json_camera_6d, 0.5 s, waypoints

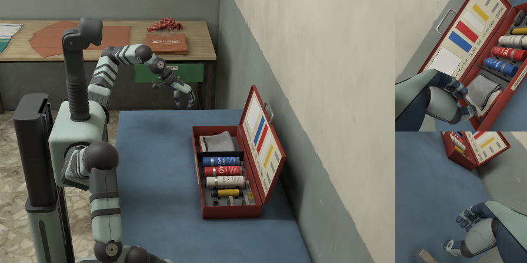R -95 426 1289, -3 85 53, 73 -34 59, 37, tips 12 15 105, 17 64 105, 3 64 105, -11 64 102. L -54 -107 1929, 6 86 51, -99 1 11, 23, tips 13 -21 104, 18 -57 105, 3 -57 105, -11 -57 103. Base. Camera 1132, 3 -86 -52
{"right": {"position": [-0.095, 0.426, 1.289], "rotation": [-0.686, -0.397, 0.609, 0.727, -0.345, 0.594], "gripper": 0.037, "thumb": [0.012, 0.015, 0.105], "index": [0.017, 0.064, 0.105], "middle": [0.003, 0.064, 0.105], "ring": [-0.011, 0.064, 0.102]}, "left": {"position": [-0.054, -0.107, 1.929], "rotation": [-0.095, 0.511, -0.854, -0.993, 0.007, 0.114], "gripper": 0.023, "thumb": [0.013, -0.021, 0.104], "index": [0.018, -0.057, 0.105], "middle": [0.003, -0.057, 0.105], "ring": [-0.011, -0.057, 0.103]}, "base": [0.000, 0.000, 0.000]}

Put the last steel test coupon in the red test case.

{"right": {"position": [-0.114, 0.462, 1.268], "rotation": [-0.697, -0.392, 0.600, 0.716, -0.347, 0.606], "gripper": 0.037, "thumb": [0.013, 0.014, 0.105], "index": [0.017, 0.064, 0.105], "middle": [0.003, 0.064, 0.105], "ring": [-0.010, 0.064, 0.102]}, "left": {"position": [-0.054, -0.107, 1.929], "rotation": [-0.094, 0.511, -0.854, -0.993, 0.007, 0.114], "gripper": 0.023, "thumb": [0.013, -0.022, 0.104], "index": [0.018, -0.057, 0.105], "middle": [0.003, -0.057, 0.105], "ring": [-0.011, -0.058, 0.103]}, "base": [0.000, 0.000, 0.000]}
